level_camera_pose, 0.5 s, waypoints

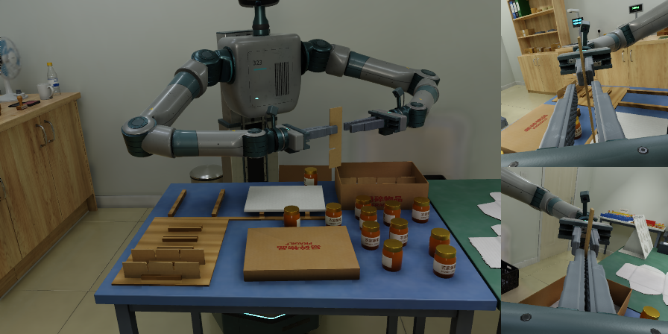R 227 355 1255, 91 0 42, 42 0 -91, 2. L 289 359 1282, -91 0 -42, -42 0 91, 20. Base. Camera 603, -2 35 94, 100 5 0
R557589564591500542542500409002 L572590571409500458458500591020 B500500500

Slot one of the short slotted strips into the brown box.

R557589564591500542542500409000 L563596566409500458458500591020
